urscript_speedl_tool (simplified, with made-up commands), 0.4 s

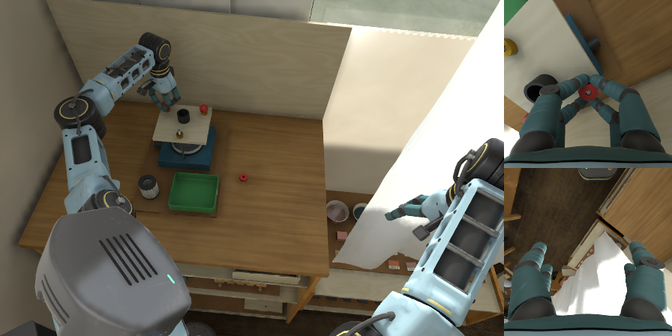R 342 578 252, 0 100 0, -51 0 86, 112, tips 19 -66 131, 19 66 131, -19 66 131, -19 -66 131. L -238 850 830, 0 100 0, -80 0 60, 0, tips 19 9 130, 19 -6 131, -19 -7 131, -19 7 131. Base. Camera 1052, 4 82 57, 100 -5 0

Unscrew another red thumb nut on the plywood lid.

right: speedl(in_tool([0.000, 0.001, 0.000, 0.00, 0.00, 0.00]), a=5)
right: rq_move(0)
right: set_thumb([0.000, 0.000, 0.000])
right: set_index([0.000, 0.000, 0.000])
right: set_middle([0.000, 0.000, 0.000])
right: set_ring([0.000, 0.000, 0.000])
left: speedl(in_tool([0.000, 0.000, 0.000, 0.00, 0.00, -2.22]), a=5)
left: rq_move(255)
left: set_thumb([0.000, -0.015, -0.007])
left: set_index([0.000, 0.024, -0.015])
left: set_middle([0.000, 0.025, -0.015])
left: set_ring([0.000, -0.023, -0.016])
set_base([0.000, 0.000, 0.000])
